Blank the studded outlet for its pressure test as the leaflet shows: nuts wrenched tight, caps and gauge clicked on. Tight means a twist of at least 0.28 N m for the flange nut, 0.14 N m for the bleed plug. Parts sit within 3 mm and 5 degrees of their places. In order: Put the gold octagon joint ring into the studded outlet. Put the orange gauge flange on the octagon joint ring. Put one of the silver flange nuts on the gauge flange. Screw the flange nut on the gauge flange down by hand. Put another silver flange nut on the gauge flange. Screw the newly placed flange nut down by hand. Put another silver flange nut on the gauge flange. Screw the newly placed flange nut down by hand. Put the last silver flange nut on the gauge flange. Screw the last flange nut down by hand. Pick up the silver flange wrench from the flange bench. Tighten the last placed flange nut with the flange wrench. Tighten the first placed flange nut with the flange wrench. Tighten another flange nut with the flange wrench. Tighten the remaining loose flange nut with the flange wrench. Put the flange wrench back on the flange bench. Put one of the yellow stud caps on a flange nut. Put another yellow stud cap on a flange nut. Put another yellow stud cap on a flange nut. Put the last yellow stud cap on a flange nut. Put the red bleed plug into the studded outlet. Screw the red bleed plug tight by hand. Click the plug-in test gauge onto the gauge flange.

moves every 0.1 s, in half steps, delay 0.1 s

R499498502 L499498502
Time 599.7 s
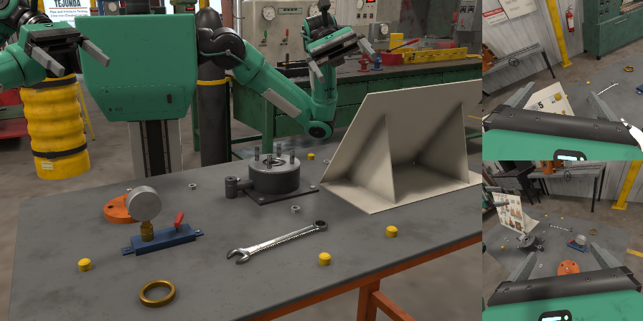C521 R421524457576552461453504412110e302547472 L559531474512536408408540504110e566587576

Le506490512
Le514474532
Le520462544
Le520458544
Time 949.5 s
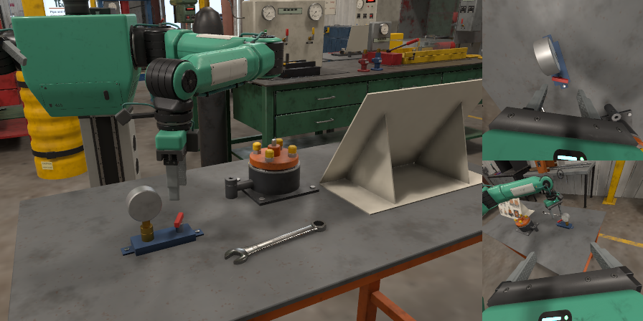C521 R367525473574552459449504414110e249547494 L467583428498600501508499600060e514527509

hold
hold
hold
hold
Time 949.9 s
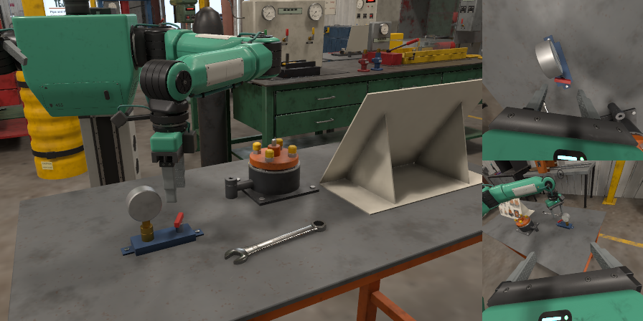C521 R368524474574552459449504414110e249547494 L466584427500600500510500600060e513526508

hold
L501500503
hold
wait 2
L499514502
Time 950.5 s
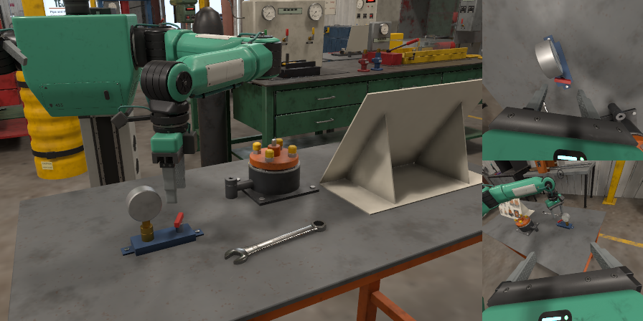C521 R367524474574552459449504414110e249547494 L467584427500600500510500600060e513526508

L499530502e494506494
L499540502
L499540502
L501534503
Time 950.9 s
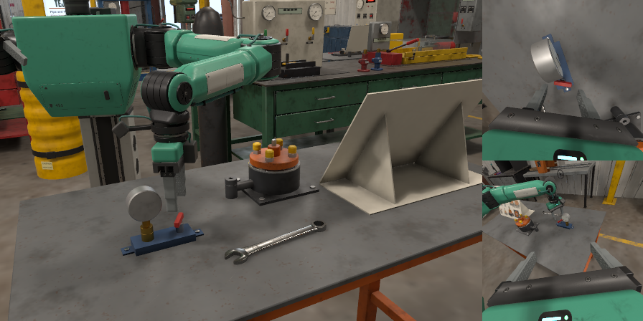C521 R367525474574552459449504414110e249547494 L466589427500600500510500600060e513528508

L501526503
L501522503
L501520503
L499512502
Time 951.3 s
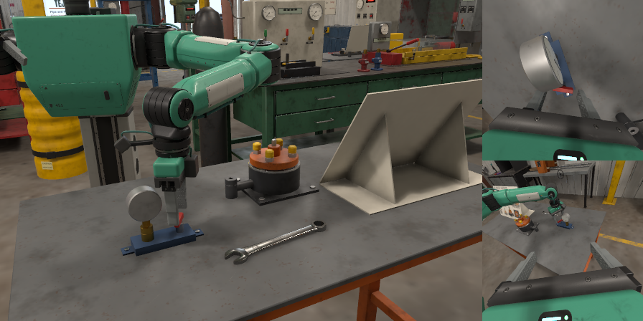C521 R368524474574552459449504414110e249547494 L466595427500600500509500600060e512531508

L499502502
hold
hold
hold
L499498502499500502470
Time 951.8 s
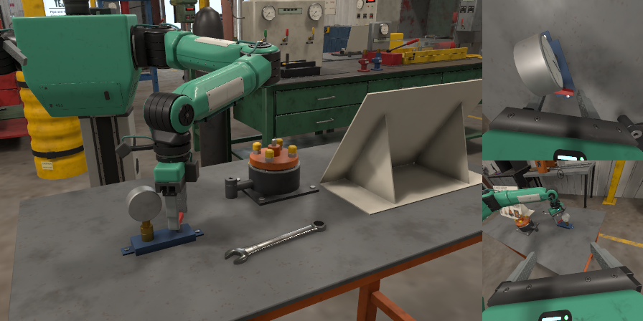C521 R367524474574552459449504414110e249547494 L466598427500600500509500600060e512531508

hold
hold
hold
L501494503
L501478503
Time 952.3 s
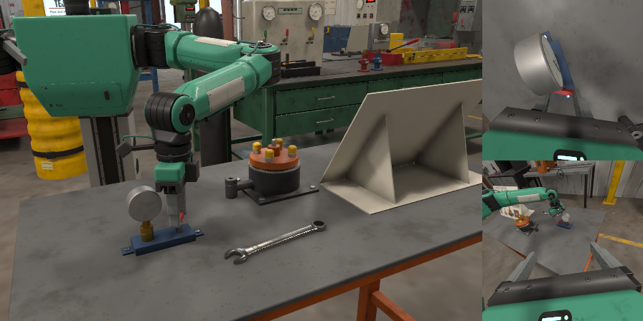C521 R368524474574552459449504414110e249547494 L466598427499600500509500600043e512531508

L499460504498498499500
L504454512500488500500
L510458524500474500500
L521466541500450500500
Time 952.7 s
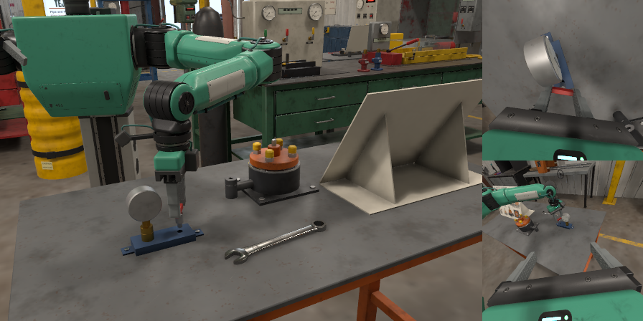C521 R367525474574552459449504414110e249547494 L467592428500600500506500600043e514529509

L529476558502430501500
L535480567502418501500
L535480569501414503500
L536480572499412502500e540492563
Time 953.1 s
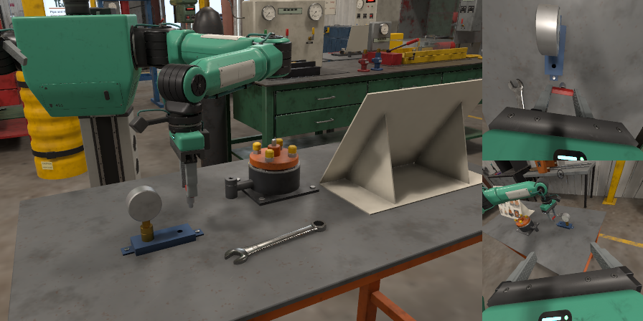C521 R368524474574552459449504414110e249547494 L473586438500600500460500592043e521527518

L535480574502412501500e537488563
L536480572502412501500e532490563
L534480571502412501500e530494563
L534480571502412501500
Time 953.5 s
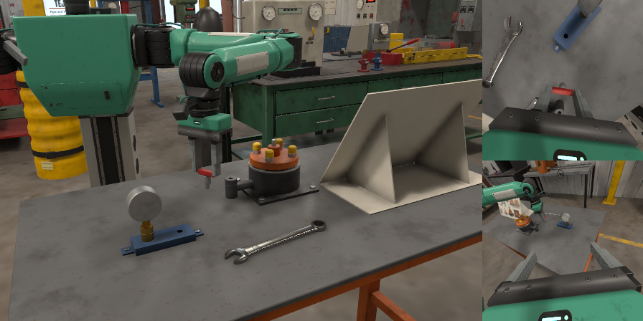C521 R368525474574552459449504414110e249547494 L480582453499600499413500549043e530525533

L535480569502412501500
L533480566502418501500
L528484559500428500500
L520488545500446500500
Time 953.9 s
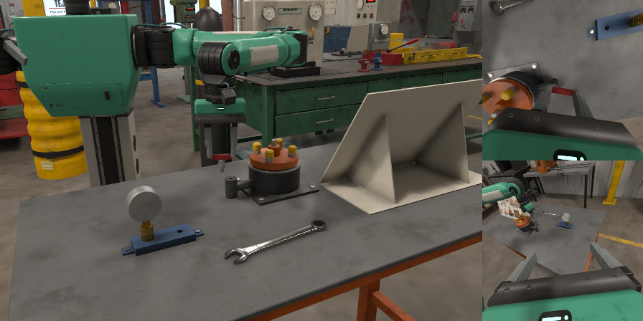C521 R368524474574552459449504414110e249547494 L487579466499600499400499494043e536524549

L513490531502464501500
L506494516502480501500
hold
hold
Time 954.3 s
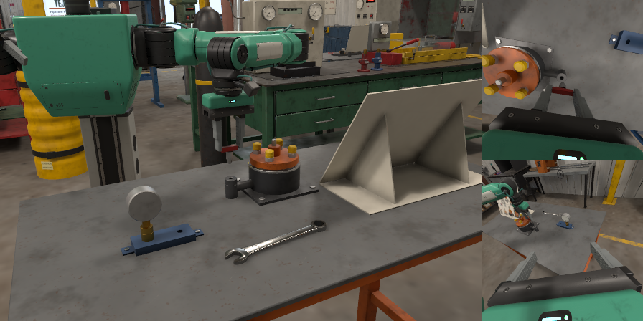C521 R368524474574552459449504414110e249547494 L492577475499600499409499458043e538524556

hold
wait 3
L496496502
hold
hold
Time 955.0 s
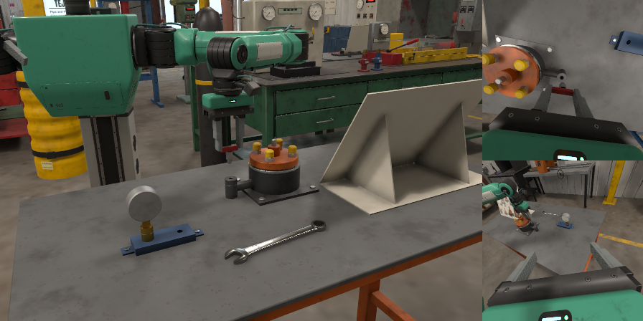C521 R368524474574552459449504414110e249547494 L491577475499600499409499458043e538524556

hold
L502516501
L504536501
L504540501
L502532501
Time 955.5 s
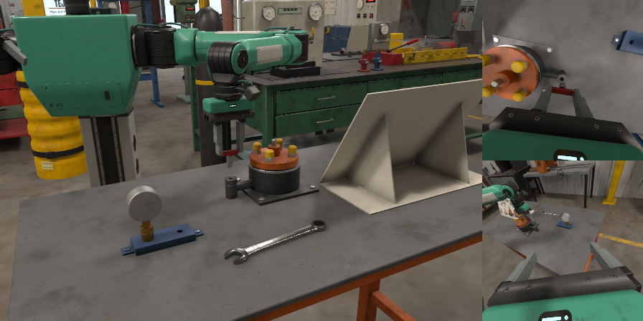C521 R368524474574552459449504414110e249547494 L492581475499600500409499458043e538525556

L501522503
L499516502
L499512502
L499510502
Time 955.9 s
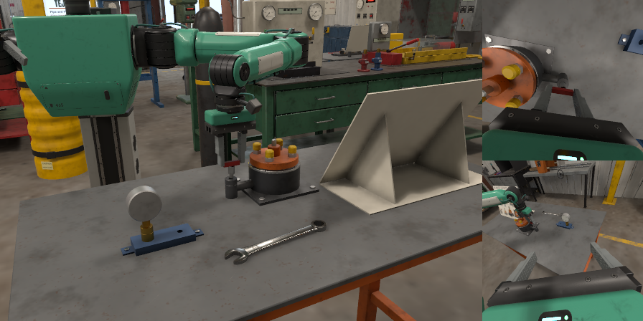C521 R368524474574552459449504414110e249547494 L492587474499600499409499458043e538526557

hold
hold
L502500501498500499500
hold
hold
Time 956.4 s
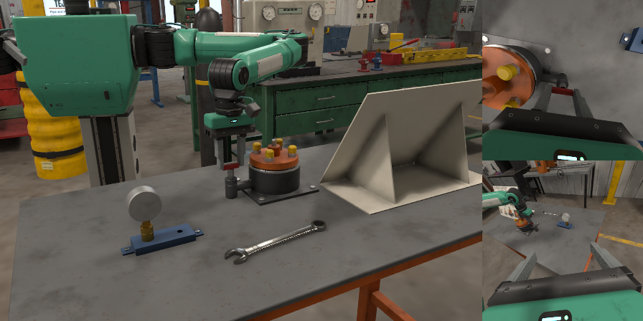C521 R367524474574552459449504414110e249547494 L492588475499600500409499458043e538527556

L502500501498538499500e501494498
L502500501499576497500
L502500501499598497500
L502500501499608497500
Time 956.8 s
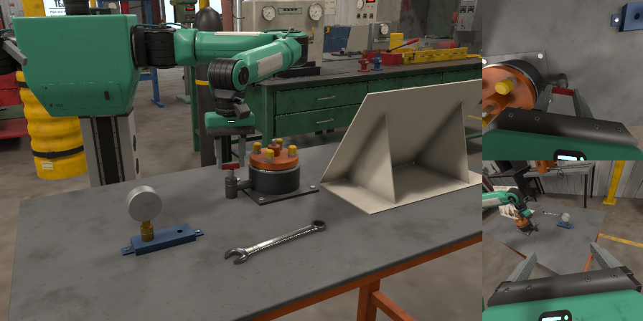C521 R367525474574552459449504414110e249547494 L492588475499600500400499492043e538526556

L502500501499614497500
L502500501499616497500
L503500502499614497500e501494496
L504500501498616496500
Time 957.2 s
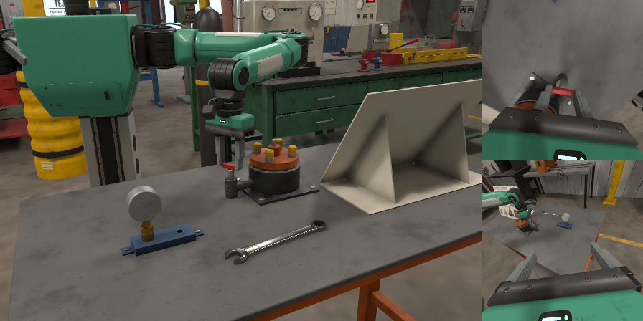C521 R367524474574552459449504414110e249547494 L492588475499600501427498569043e538527556

L504500501498616496500
L503500499497616498500
L503500499497614498500
L503500499497614498500
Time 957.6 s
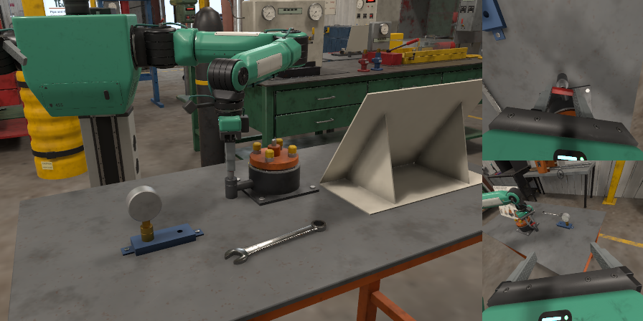C521 R367524474574552459449504414110e249547494 L492588475499600502503498600043e537526555

L503500499497614498500e501494498
L503500499497616498500
L503500499497616498500
L503500499497616498500
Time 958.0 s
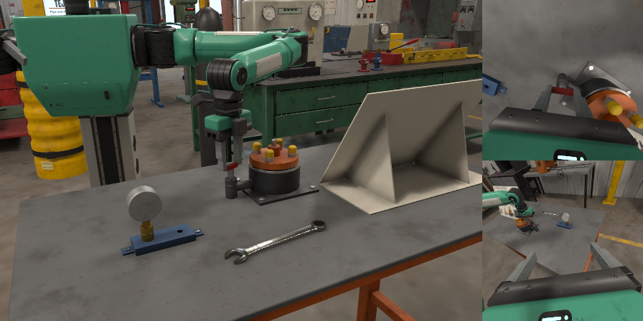C521 R367524474574552459449504414110e249547494 L492588475501600502577498564043e537526555

L503500499498614499500
L503500499498608499500
L501500498498586499500
L501500498498558499511e501492496
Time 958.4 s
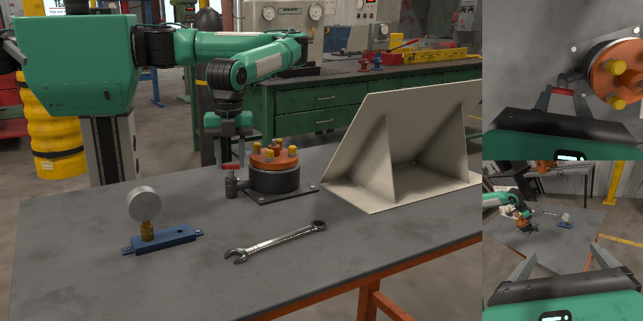C521 R367524474574552459449504414110e249547494 L492588475501600501599499490043e538526555

L501500498498532499500
hold
hold
L498496503
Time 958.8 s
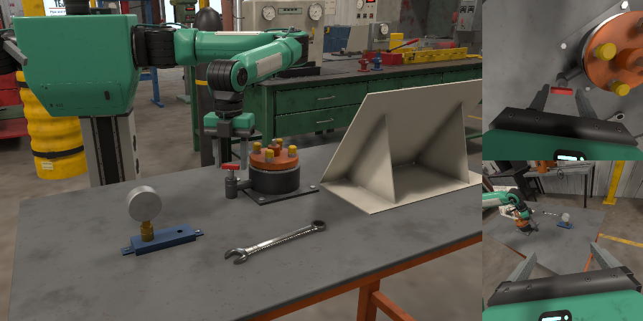C521 R368525473574552459449504414110e249547494 L492589474501600500595499470054e538525555

hold
hold
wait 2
L499498502500462500500
L499498502499424502500
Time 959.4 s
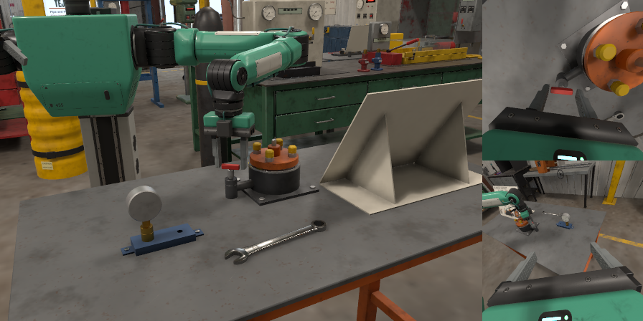C521 R368524474574552459449504414110e249547494 L492589474501600500595499470054e538525556

L499498502499402502500
L499498502499392502500
L498498503500386500500
L498498503500386500500
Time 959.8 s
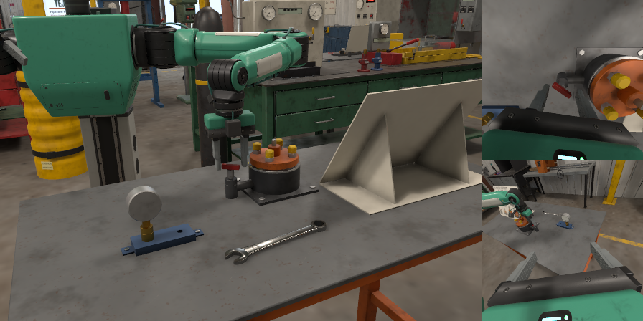C521 R368524474574552459449504414110e249547494 L492589474501600500593499535054e538526556

L499498502499386502500e501496498
L499498502499388502500
L499496502499386502500
L498498503499386502500
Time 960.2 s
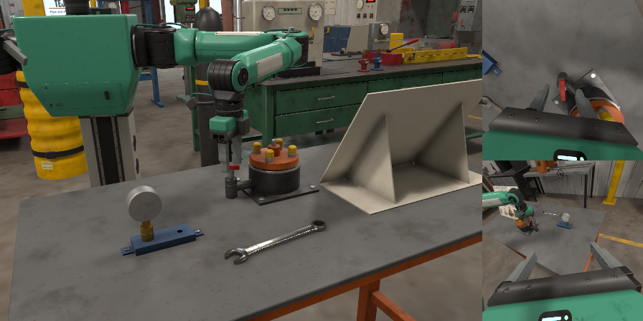C521 R368524474574552459449504414110e249547494 L492588474500600501535499593054e538526556

L499498502499386502500
L499498502500388500500
L499498502502386501500e501496496
L499498502499386502500
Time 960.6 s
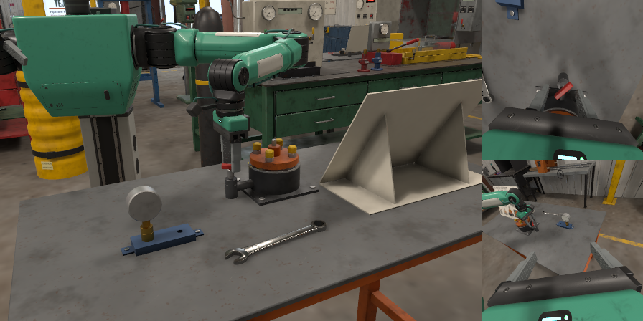C521 R368524474574552459449504414110e249547494 L492589475500600501454499589054e538527556

L499498502499388502500
L499498502500386500500
L499498502500386500500
L497498501500386500500
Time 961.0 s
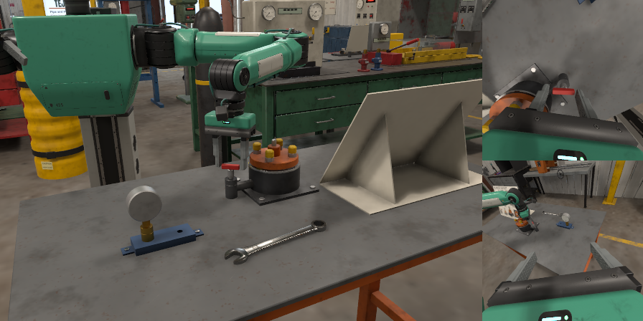C521 R368524474574552459449504414110e249547494 L492589475499600500403499525054e538526556

L499498502499388502500e501494498
L499498502499388502500
L499496502500386500500
L498498503500392500500
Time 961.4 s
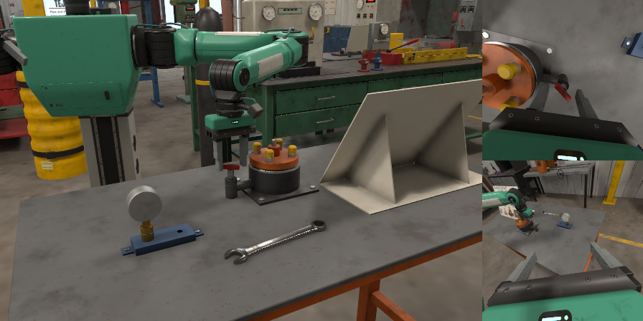C521 R368525474574552459449504414110e249547494 L492589474499600499417499444054e538526557

L499498502500416500500
L499498502500444500460
L499498502500472500460
L498498503500490500460
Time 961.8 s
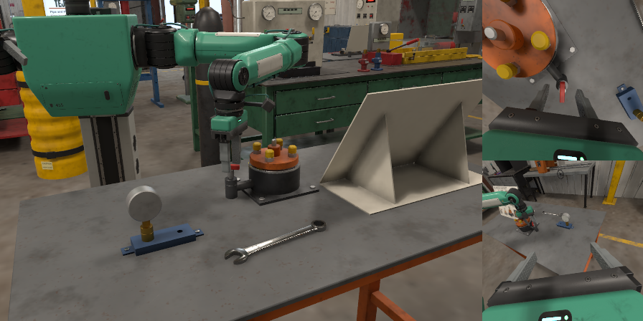C521 R368524474574552459449504414110e249547494 L493589474500600499462499407054e538526556

L498498503500498500472
L497498501500506500500
L497498501500538500500
L497498501500572500500
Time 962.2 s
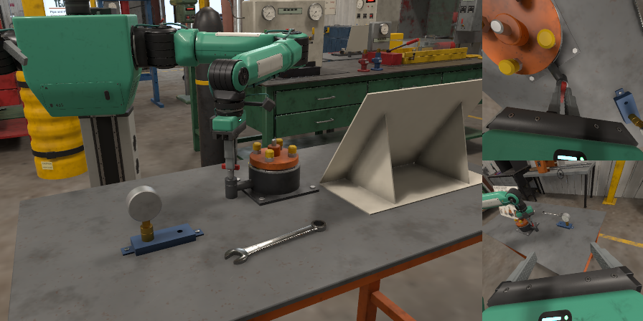C521 R368524474574552459449504414110e249547494 L493589475500600499469499405009e538527556

L496498502498598499500e501492498
L498498503498608499500
L498498503499612497500
L499498504499614497500
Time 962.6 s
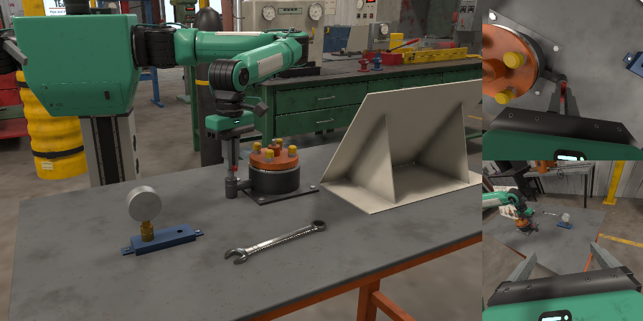C521 R368524473574552459449504414110e249547494 L492589474499600499417499444009e538526556

L499498504499614497500
L499498504500614500500
L501498506501614498500
L502498504499614497500e501496496
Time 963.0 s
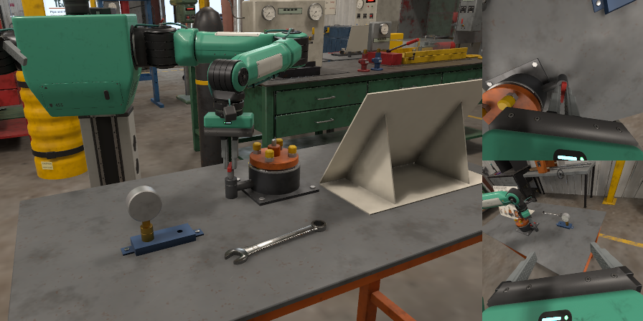C521 R367525473574552459449504414110e249547494 L492589474499600500403499524009e538526556

L504498505499612497500
L505498503499612497500
L505498503499614497500
L505498503499614497500
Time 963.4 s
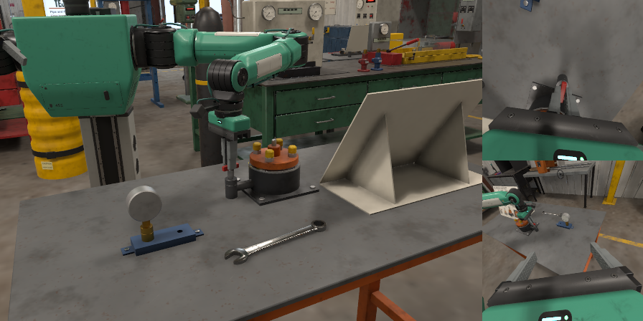C521 R367524474574552459449504414110e249547494 L491589474499600500453499588009e538526556

L506498502499614497500e499498494
L506498502499614497500
L507498500498614496500
L507498500498612496500
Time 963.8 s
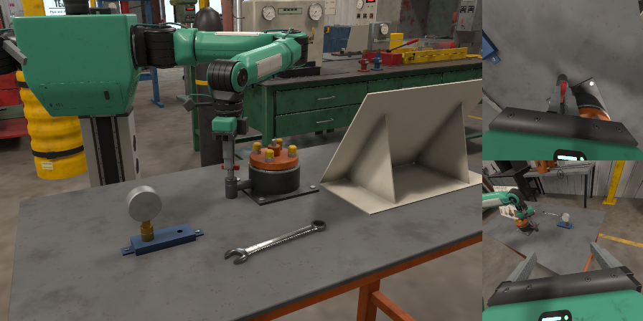C521 R367524474574552459449504414110e249547494 L491589475499600501535499594009e538526556

L507498497498612496500e501494496
L507498497498614496500
L505498496498612496500
L505498496497608498500
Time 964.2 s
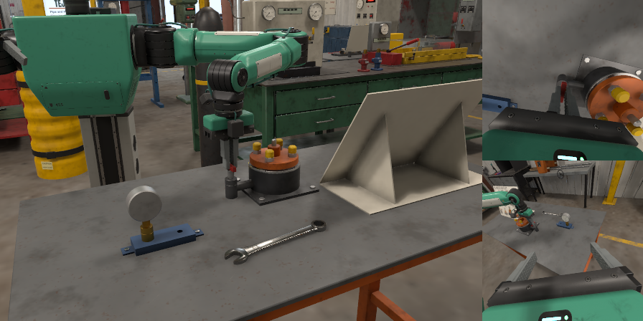C521 R367524474574552459449504414110e249547494 L492589475500600502593500537009e538526555

L503498495497584498500
L503498495497556498540
L502498497497530498540
L502498497497510498540
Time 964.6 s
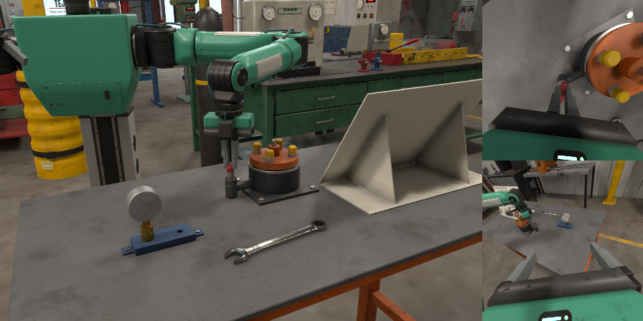C521 R368524474574552459449504414110e249547494 L492589475500600502598500479009e538526555

L499496502498502499519
L498496503
hold
hold
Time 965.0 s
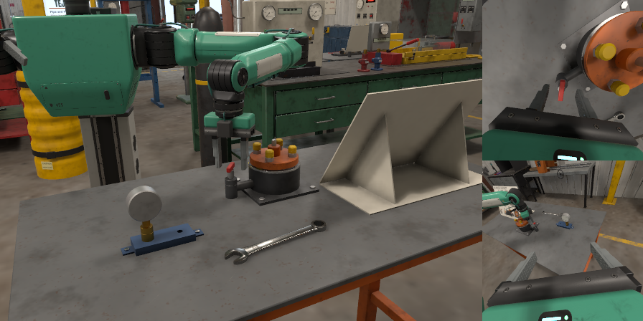C521 R368524474574552459449504414110e249547494 L492589474501600500595499470054e538526555

hold
hold
L499498502498462499500
L499498502497424501500
L498498503499402502500e501494496
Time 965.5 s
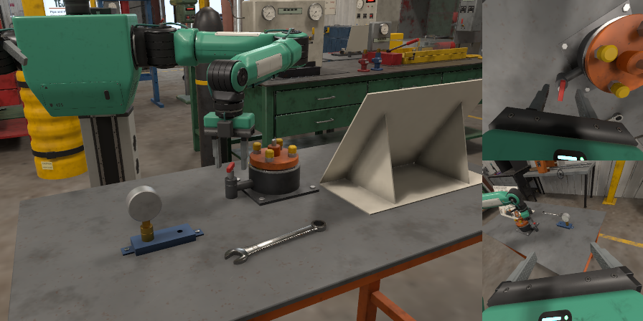C521 R368524474574552459449504414110e249547494 L492589474501600500598499480054e538526556

L498498503501392503500
L499496502500386500500
L499498502500386500500
L499498502499386502500
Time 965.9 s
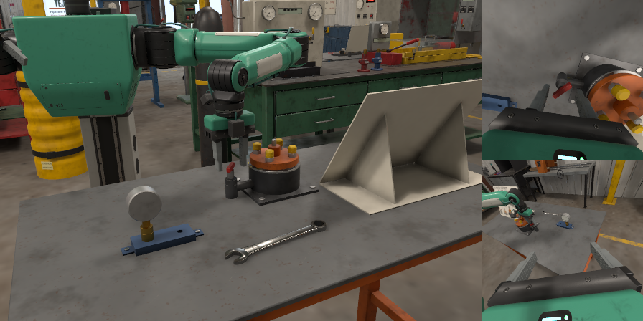C521 R368524474574552459449504414110e249547494 L492589475501600501584499554054e538526556

L499498502499386502500
L499496502499386502500e501494498
L498498503500386500500
L497498501500388500500
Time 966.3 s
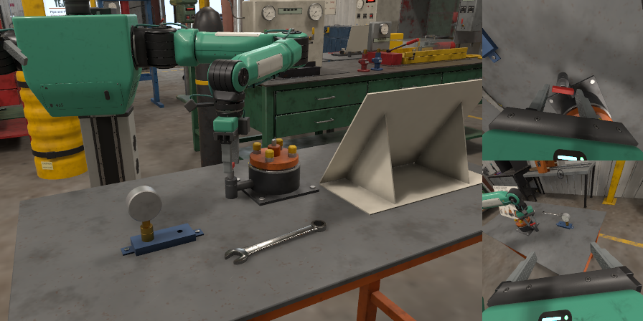C521 R368524474574552459449504414110e249547494 L492589475500600501525499597054e538526556

L497500501499386502500
L499498502499388502500
L499496502499386502500
L499498502500388500500
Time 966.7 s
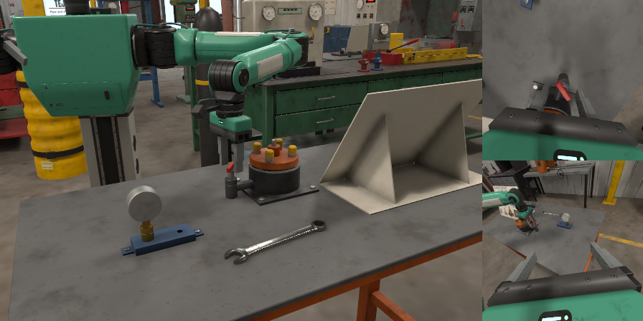C521 R368525474574552459449504414110e249547494 L492589474499600501444499583054e538526556

L499498502500386500500e501494496
L499498502499386502500
L499496502499386502500
L498498503500386500500
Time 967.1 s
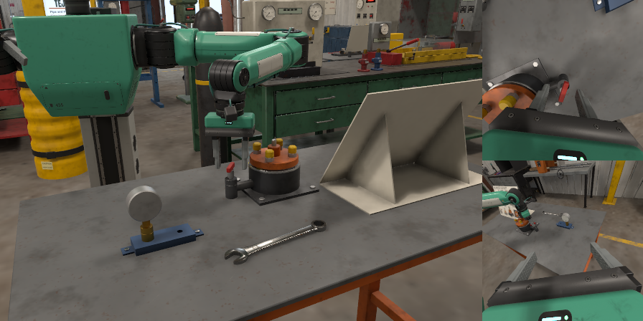C521 R368525474574552459449504414110e249547494 L492589474499600500400499504054e538526556

L499498502500386500500
L499498502500388500500
L499498502500392500500
L497498501499416502500e498496492
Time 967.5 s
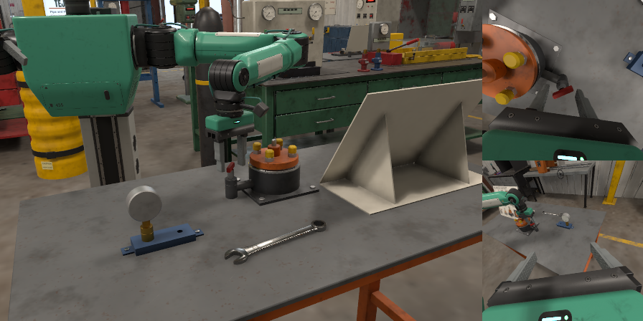C521 R368524474574552459449504414110e249547494 L493589474500600499430499428054e538527556

L498498503499444502480
L499496502500472500500
L499498502500490500500
hold
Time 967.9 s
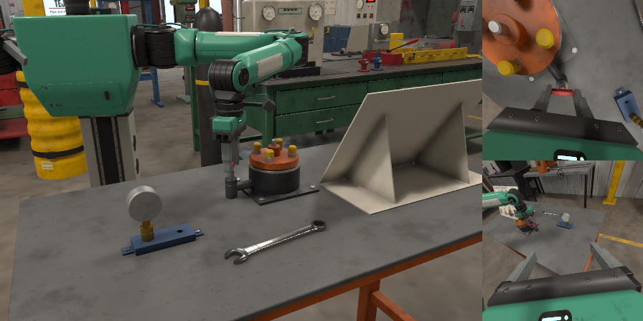C521 R368524474574552459449504414110e249547494 L492589475500600499469499405043e538526556

L499498502500506500500
L499498502500538500500
L499498502501574498500
L499498502499596497500
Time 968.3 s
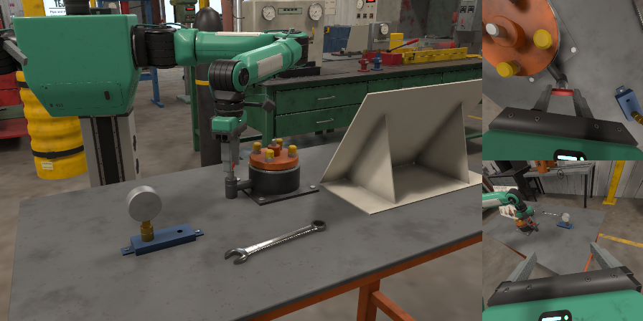C521 R368524474574552459449504414110e249547494 L492589474500600499460499408043e538526556

L499498502499606497500
L498498503499612497500
L499498504501614498500e501494496
L499498504501614498500
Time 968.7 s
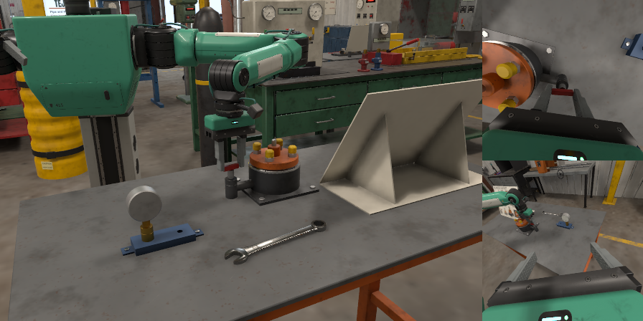C521 R368525474574552459449504414110e249547494 L492589474499600499408499462043e538527557

L499498504501614496500
L502498504501614496500
L502498504499614497500
L502498504499612497500
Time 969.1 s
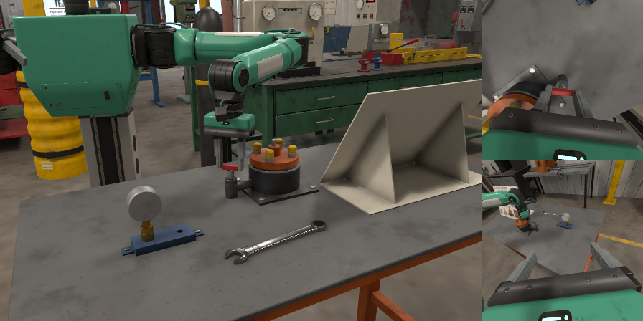C521 R368525473574552459449504414110e249547494 L492589474498600500410498544043e538526556

L505498503499612497500e500492493
L505498503498614496500
L506498502498614496500
L506498502498614496500
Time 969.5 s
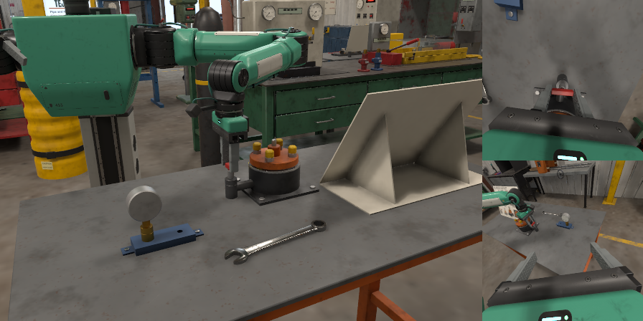C521 R367525474574552459449504414110e249547494 L492589475499600501473499596043e538526556

L504498501498612496500
L504498501498614496500
L506498499499614497500
L506498499499612497500e501494496
